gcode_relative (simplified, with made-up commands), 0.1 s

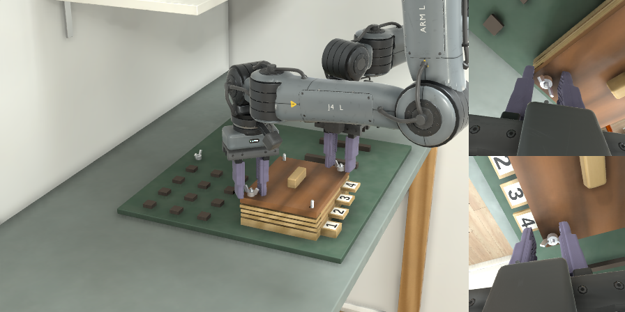R 193 9 96, 0 1 -100, 99 -13 0, 32. L 318 162 83, 0 0 -100, -78 -63 0, 32. Base. Camera -207 1351 737, 39 -83 -41, -91 -42 -1

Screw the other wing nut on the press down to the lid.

T1 G91 G1 X-2.9 Y-10.8 Z0.2 A0.2 B0.1 C0.9 S32.1
T2 G91 G1 X0.0 Y0.0 Z0.0 A0.0 B0.0 C0.0 S32.1
